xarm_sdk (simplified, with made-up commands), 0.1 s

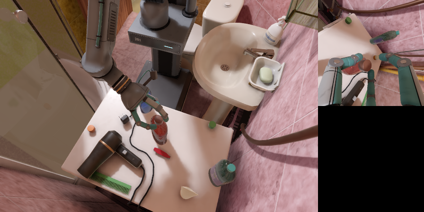R 638 235 180, 18 80 -57, 90 9 42, 46, tips 0 -31 147, 26 15 146, -27 16 146. Camera 876 327 741, -44 -17 -88, -34 94 -2
arm.set_servo_cartesian([638.0, 234.9, 179.7, 143.5, -45.2, 123.3])
arm.set_gripper_position(274)
arm.move_thumb(0.0, -30.9, 146.5)
arm.move_index(26.4, 15.2, 146.5)
arm.move_middle(-27.2, 15.7, 146.3)

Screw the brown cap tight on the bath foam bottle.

arm.set_servo_cartesian([635.7, 233.3, 177.2, 144.2, -45.1, 145.3])
arm.set_gripper_position(276)
arm.move_thumb(0.0, -31.3, 146.6)
arm.move_index(26.7, 15.3, 146.6)
arm.move_middle(-27.5, 16.2, 146.1)
